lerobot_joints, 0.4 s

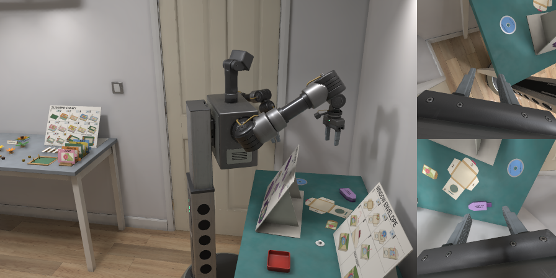R joints 124 9 -115 91 -69 33 -16, 535 -89 296, 0 0 -100, -12 99 0, 64. L joints 53 70 -43 134 -78 6 97, 393 310 160, 15 -46 -88, -81 -57 16, 44. Torso joints 733. Base. Camera -317 -1623 942, 14 93 -35, 99 -16 -3
{"right_j1.pos": 124.0, "right_j2.pos": 8.7, "right_j3.pos": -115.2, "right_j4.pos": 91.5, "right_j5.pos": -69.4, "right_j6.pos": 33.2, "right_j7.pos": -15.6, "right_grip.pos": 58, "left_j1.pos": 53.0, "left_j2.pos": 70.2, "left_j3.pos": -43.3, "left_j4.pos": 133.6, "left_j5.pos": -78.4, "left_j6.pos": 5.8, "left_j7.pos": 97.3, "left_grip.pos": 40, "t1.pos": 733.3, "forward.pos": 0.0, "left.pos": 0.0, "turn_left.pos": 0.0}

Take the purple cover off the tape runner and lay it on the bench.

{"right_j1.pos": 117.3, "right_j2.pos": 8.4, "right_j3.pos": -117.1, "right_j4.pos": 85.4, "right_j5.pos": -69.6, "right_j6.pos": 28.6, "right_j7.pos": 18.2, "right_grip.pos": 58, "left_j1.pos": 64.7, "left_j2.pos": 56.8, "left_j3.pos": -62.2, "left_j4.pos": 124.2, "left_j5.pos": -70.6, "left_j6.pos": 0.0, "left_j7.pos": 91.3, "left_grip.pos": 40, "t1.pos": 733.2, "forward.pos": 0.1, "left.pos": 0.0, "turn_left.pos": 0.0}
